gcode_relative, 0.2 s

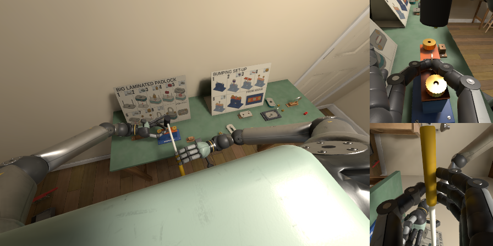R 275 -42 1028, -11 99 2, -11 -3 99, 12, tips 0 -16 145, 23 14 146, 0 13 147, -23 13 147. L 486 0 951, -16 -96 -25, -99 17 -3, 0, tips 0 8 145, 23 -88 141, 0 -6 146, -23 -78 145. Base. Head -16 58. Camera 120 -20 1599, 50 -15 -85, -28 -96 0

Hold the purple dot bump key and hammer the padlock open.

T1 G91 G1 X1.1 Y1.0 Z-1.1 A0.0 B0.0 C0.0 S0.0
T2 G91 G1 X0.1 Y0.4 Z0.0 A0.0 B0.0 C0.0 S0.6
T2 M100 (thumb) 0.0 1.6 0.8
T2 M100 (middle) 0.0 -2.7 1.6
T2 M100 (ring) 0.0 0.9 0.9
